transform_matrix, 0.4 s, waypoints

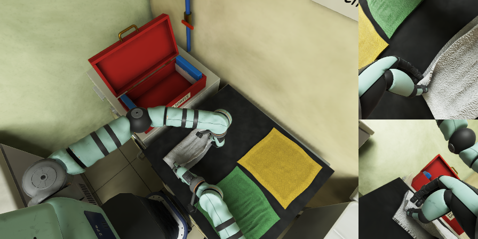R 371 69 887, -3 53 -85, -4 85 53, 13, tips 13 24 104, 19 48 106, 3 51 106. L 578 69 885, 0 53 -85, -6 85 53, 15, tips 13 -32 105, 17 -58 105, 3 -61 105. Base. Camera 322 -85 1693, 24 37 -90, 75 -66 -7
right matrix: -0.999 -0.035 -0.025 0.371 -0.043 0.845 0.532 0.069 0.003 0.533 -0.846 0.887; gripper: 0.013; thumb: 0.013 0.024 0.104; index: 0.019 0.048 0.106; middle: 0.003 0.051 0.106
left matrix: -0.998 -0.058 0.001 0.578 -0.048 0.846 0.530 0.069 -0.031 0.530 -0.848 0.885; gripper: 0.015; thumb: 0.013 -0.032 0.105; index: 0.017 -0.058 0.105; middle: 0.003 -0.061 0.105
base: 0.000 0.000 0.000

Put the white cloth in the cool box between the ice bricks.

right matrix: -0.999 -0.038 -0.024 0.371 -0.045 0.847 0.529 0.069 0.000 0.530 -0.848 0.887; gripper: 0.036; thumb: 0.013 0.015 0.104; index: 0.018 0.063 0.105; middle: 0.003 0.063 0.105
left matrix: -0.998 -0.059 0.004 0.578 -0.048 0.848 0.527 0.069 -0.034 0.526 -0.850 0.884; gripper: 0.036; thumb: 0.013 -0.014 0.104; index: 0.018 -0.064 0.105; middle: 0.003 -0.063 0.106
